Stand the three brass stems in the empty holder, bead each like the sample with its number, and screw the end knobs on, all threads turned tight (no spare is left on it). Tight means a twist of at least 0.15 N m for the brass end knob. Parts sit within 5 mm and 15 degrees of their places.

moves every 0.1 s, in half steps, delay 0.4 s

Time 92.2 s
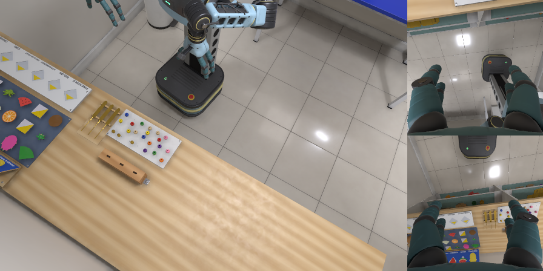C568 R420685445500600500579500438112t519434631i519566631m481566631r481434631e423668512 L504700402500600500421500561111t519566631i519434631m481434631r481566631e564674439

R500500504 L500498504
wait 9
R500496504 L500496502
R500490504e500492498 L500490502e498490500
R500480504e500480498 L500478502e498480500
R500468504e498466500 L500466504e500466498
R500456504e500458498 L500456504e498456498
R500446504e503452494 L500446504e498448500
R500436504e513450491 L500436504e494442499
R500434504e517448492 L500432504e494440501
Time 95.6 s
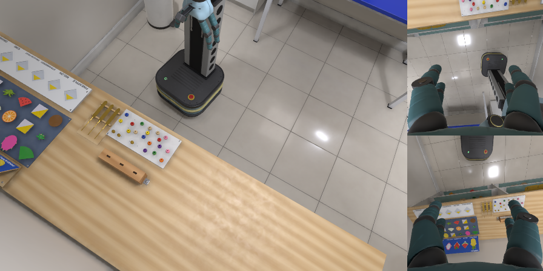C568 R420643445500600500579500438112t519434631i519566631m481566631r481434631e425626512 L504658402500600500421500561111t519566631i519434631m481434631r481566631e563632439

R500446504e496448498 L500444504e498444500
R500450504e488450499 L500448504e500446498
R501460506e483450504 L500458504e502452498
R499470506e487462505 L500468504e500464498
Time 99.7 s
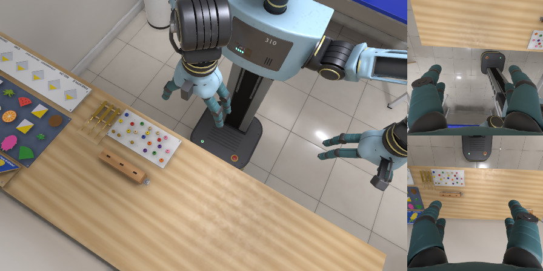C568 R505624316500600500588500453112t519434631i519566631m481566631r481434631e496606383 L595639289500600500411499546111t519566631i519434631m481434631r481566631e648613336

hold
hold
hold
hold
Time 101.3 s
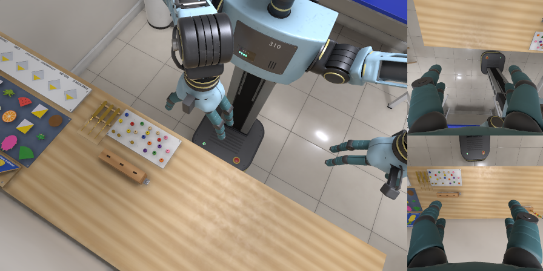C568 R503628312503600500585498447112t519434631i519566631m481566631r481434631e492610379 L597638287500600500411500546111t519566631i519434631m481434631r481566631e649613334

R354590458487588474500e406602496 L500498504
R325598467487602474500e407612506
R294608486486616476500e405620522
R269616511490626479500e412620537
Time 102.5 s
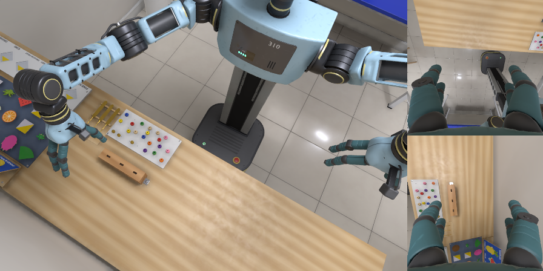C568 R421676307507593465440476424112t519434631i519566631m481566631r481434631e452656387 L596638287500600500411500546111t519566631i519434631m481434631r481566631e650613334

R429530595505548507500e493524531
R464514554504528504500
R488504521
hold
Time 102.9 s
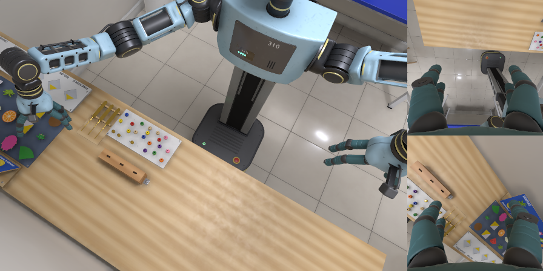C568 R383693337484594471404478481112t519434631i519566631m481566631r481434631e446670401 L596638287500600500411500546111t519566631i519434631m481434631r481566631e650613334

hold
R504498500
hold
R509508507502502498500t500512500i500488500m500488500r500512500
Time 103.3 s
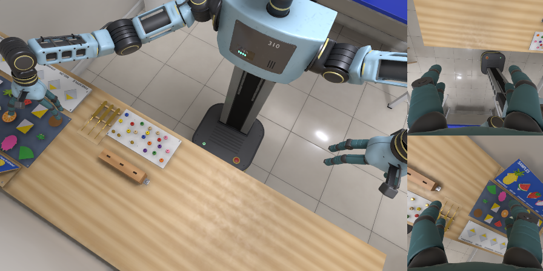C568 R376696347477594476403476497112t519434631i519566631m481566631r481434631e445672403 L596638287500600500411500546111t519566631i519434631m481434631r481566631e650613334

R519526514505508494500
R532550524507516491500t500511500i500489500m500489500r500511500
R545576533509526489500t500510499i500490499m500490499r500510499
R554592542511532487500t500511498i500489499m500489499r500510499
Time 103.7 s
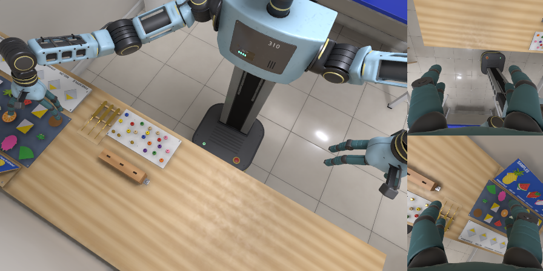C568 R376696346477594476403476497112t519434631i519566631m481566631r481434631e445672403 L596638287500600500411500546111t519566631i519434631m481434631r481566631e650613334

R560602545514534485500t500511494i500489496m500489496r500511496
R563604547514536485500t500514485i500488488m500488488r500512488
R563606547514536483500t500516483i500483482m500483482r500517482
R563606547512536483500t500513486i500486484m500486484r500515484
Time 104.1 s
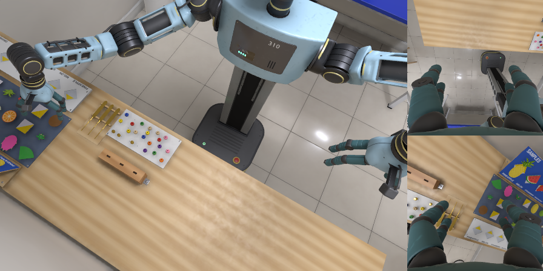C568 R381705350479596482402480507085t519450631i519551631m481551631r481449631e447682408 L596638287500600500411500546111t519566631i519434631m481434631r481566631e650613334

R563606547510536483500t500509491i500489488m500489488r500511488
R558602542510536483500t500508495i500491492m500491492r500509492
R552598538508532483500t500508498i500492496m500492496r500508496
R539586528504526484500t500503499i500492498m500492498r500508498
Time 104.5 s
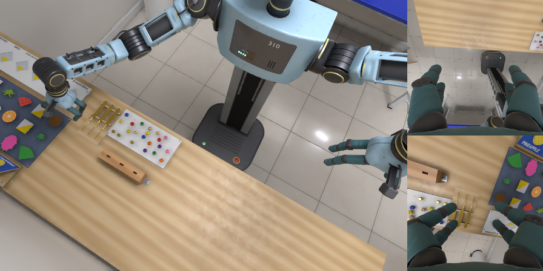C568 R390721357484598492404486524055t519466618i519537622m481537622r481463622e450691413 L596638287500600500411500546111t519566631i519434631m481434631r481566631e650613334

R524568517499516488500t500504499i500496499m500496499r500504499
R511546509497508492500i500497499m500497499r500503499
R506528505t500506497i500494496m500494496r500506496
Rt500501500i500497499m500497499r500503499
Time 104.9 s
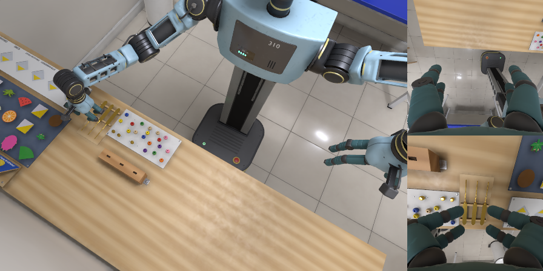C568 R401741365495600501411495545028t519479609i519523610m481523610r481477610e458702419 L596638287500600500411500546111t519566631i519434631m481434631r481566631e649613334

R502506502i500500501m500500501r500500501
R502502502500500500500r500498502
Rt500499501
hold
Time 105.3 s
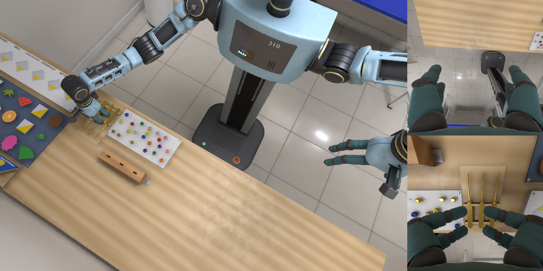C568 R403749367500600500413500550020t519482608i519519608m481519608r481481608e459703419 L596638287500600500411500546111t519566631i519434631m481434631r481566631e649613334

hold
hold
hold
R502496502
